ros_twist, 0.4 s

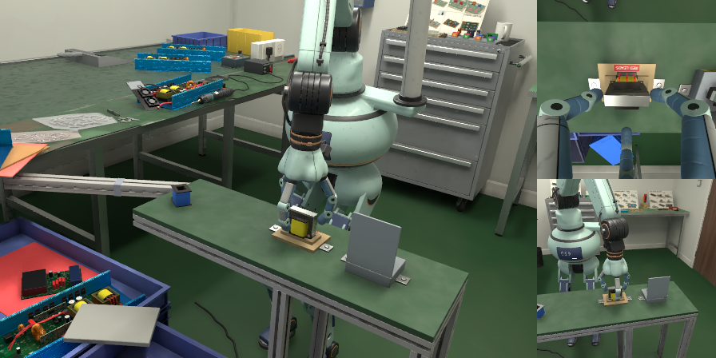R 443 281 62, 0 0 -100, 35 94 0, 75, tips 0 -46 147, 40 23 147, -39 22 146. Base. Camera 1164 827 525, -69 -61 -39, -68 73 6

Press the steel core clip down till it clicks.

twist: {linear: {x: -0.011, y: -0.001, z: 0.044}, angular: {x: 0.01, y: -0.02, z: -0.02}}
gripper: {position: 0.075}
thumb: {thumb_x: 0.000, thumb_y: 0.000, thumb_z: 0.000}
index: {index_x: 0.000, index_y: 0.000, index_z: 0.000}
middle: {middle_x: 0.000, middle_y: 0.000, middle_z: 0.000}
cmd_vel: {linear: {x: 0.000, y: 0.000}, angular: {z: 0.000}}
